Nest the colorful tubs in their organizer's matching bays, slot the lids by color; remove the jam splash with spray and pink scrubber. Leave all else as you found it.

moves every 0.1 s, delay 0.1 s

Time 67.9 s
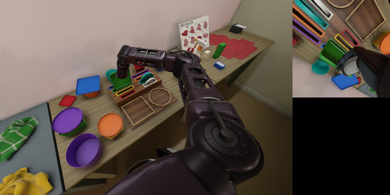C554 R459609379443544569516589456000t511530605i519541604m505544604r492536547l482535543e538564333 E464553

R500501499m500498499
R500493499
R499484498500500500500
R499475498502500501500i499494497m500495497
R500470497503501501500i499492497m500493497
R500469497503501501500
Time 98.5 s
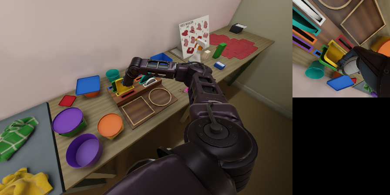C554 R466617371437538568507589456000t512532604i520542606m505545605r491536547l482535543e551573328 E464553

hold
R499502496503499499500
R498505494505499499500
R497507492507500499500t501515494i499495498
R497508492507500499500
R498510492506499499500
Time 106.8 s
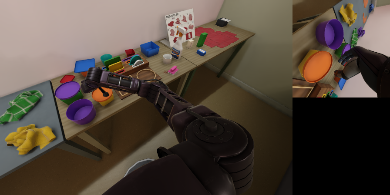C554 R426614348498575566406521473026t513520604i518558606m503559605r490559603l476561592e512591320 E464553

R483505477483520514500
R486507474483520514500
R489509470482519514500e496516485
R491511467482519514500e500515487
R493513465482519513500e503515488
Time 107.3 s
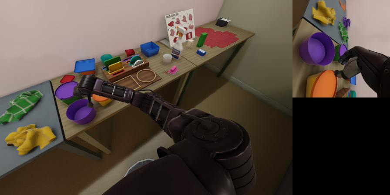C554 R418618336497591541400494505026t513520604i518558606m503559605r490559603l476561592e506599312 E464553

R494513464482518513500e504514489
R495512467483516512500e505510493
R496511472485514510500e505506496
R497509479488510507500e503506495
R498505485492507505500e502507493
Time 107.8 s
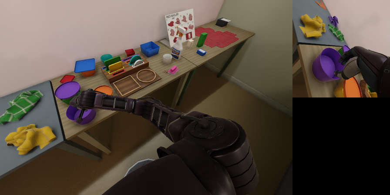C554 R415624320485598516409480537026t513520604i518558606m503559605r490559603l476561592e508605308 E464553

R499502492
hold
R500500499500500500500
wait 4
R499500499
hold
hold
hold
R500511499
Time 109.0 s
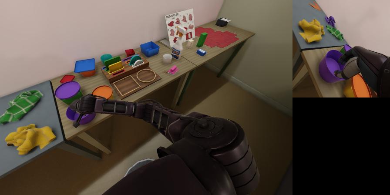C554 R415626316482598510413479544026t513520604i518558606m503559605r490559603l476561592e508607306 E464553

R499522499
R498530500
R497532500
R498528501
R498522500
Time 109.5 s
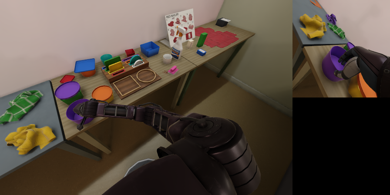C554 R414636316482598510413480544026t513520604i518558606m503559605r490559603l476561592e509609303 E464553

R499512500
hold
hold
hold
Rt500505500i500494500m500495500r500494500l500495500
hold
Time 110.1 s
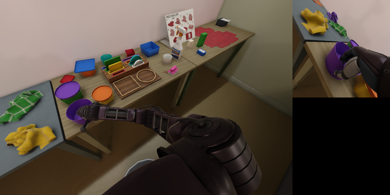C554 R414642316482598510413479544026t513520604i518558606m503559605r490559603l476561592e509611301 E464553

Rt500505500i500494500m500495500r500494500l500495500
Rt500504500i500494500m500495500r500494499l501495500
Rt500504500i500494500m500495500r500494500l501495500
Rt500504500i500493500m500494500r500494500l500495500
Rt500505500i500493500m500494500r500495500l500495500
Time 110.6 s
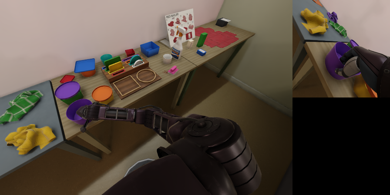C554 R414642316482598510413479544010t513527605i518549606m503551606r490549602l477553592e509611301 E464553

Rt500505500i500494499m500494500r500495500l500495500
Rt500503500i500497499m500494500l500495500
Rt501508497i499494498m500499499r500495500l500493500
Rt501516493i499490495m500498497
Rt502522490i498486494m500498497
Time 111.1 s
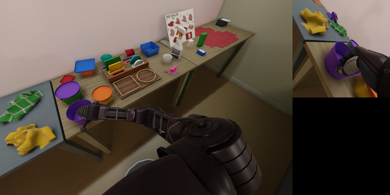C554 R414642316482598510413479544001t513531605i518545606m503543605r490542603l476545592e509611301 E464553

Rt502520491r501496498l501498499
Rt502520491i500485494m500498499r501496498l501498499
Rt502518492i503484493m500497499
Ri502483493r500498499
Rt501519492
